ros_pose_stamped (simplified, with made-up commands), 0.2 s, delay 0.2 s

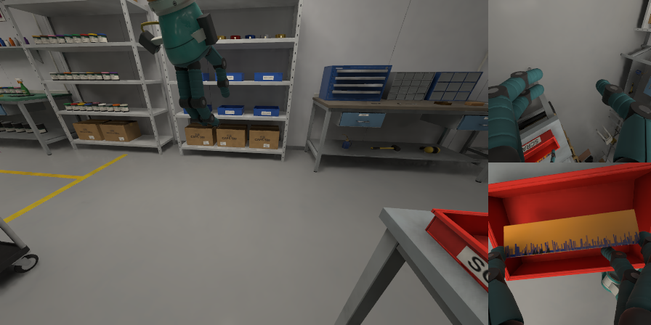R 513 -158 78, 8 -13 -99, -87 -50 0, 126, tips 0 -88 137, 12 87 138, -12 51 150. L 401 331 216, 48 12 -87, 81 32 49, 69, tips 0 44 146, 12 -42 147, -12 -42 147. Base. Head 41 27. Camera 177 61 266, 67 59 -46, 66 -75 0
right_pose: {position: {x: 0.5133, y: -0.1584, z: 0.0779}, orientation: {x: 0.863, y: -0.499, z: 0.068, w: 0.037}}
right_gripper: {position: 0.1261}
right_thumb: {thumb_x: 0.0000, thumb_y: -0.0879, thumb_z: 0.1375}
right_index: {index_x: 0.0115, index_y: 0.0872, index_z: 0.1384}
right_middle: {middle_x: -0.0115, middle_y: 0.0512, middle_z: 0.1501}
left_pose: {position: {x: 0.4008, y: 0.3305, z: 0.2164}, orientation: {x: 0.550, y: 0.796, z: 0.189, w: 0.168}}
left_gripper: {position: 0.0692}
left_thumb: {thumb_x: 0.0000, thumb_y: 0.0439, thumb_z: 0.1455}
left_index: {index_x: 0.0115, index_y: -0.0424, index_z: 0.1469}
left_middle: {middle_x: -0.0115, middle_y: -0.0425, middle_z: 0.1467}
base: {forward: 0.0000, left: 0.0000, turn_left: 0.000}
head: {pan: 0.724, tilt: 0.478}

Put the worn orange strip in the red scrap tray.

right_pose: {position: {x: 0.5122, y: -0.1554, z: 0.0411}, orientation: {x: 0.862, y: -0.499, z: -0.077, w: -0.040}}
right_gripper: {position: 0.1254}
right_thumb: {thumb_x: 0.0000, thumb_y: -0.0740, thumb_z: 0.1443}
right_index: {index_x: 0.0115, index_y: 0.0663, index_z: 0.1473}
right_middle: {middle_x: -0.0115, middle_y: 0.0510, middle_z: 0.1505}
left_pose: {position: {x: 0.4008, y: 0.3306, z: 0.2165}, orientation: {x: 0.550, y: 0.796, z: 0.190, w: 0.168}}
left_gripper: {position: 0.0699}
left_thumb: {thumb_x: 0.0000, thumb_y: 0.0442, thumb_z: 0.1455}
left_index: {index_x: 0.0115, index_y: -0.0428, index_z: 0.1469}
left_middle: {middle_x: -0.0115, middle_y: -0.0428, middle_z: 0.1467}
base: {forward: 0.0000, left: -0.0001, turn_left: 0.000}
head: {pan: 0.722, tilt: 0.477}
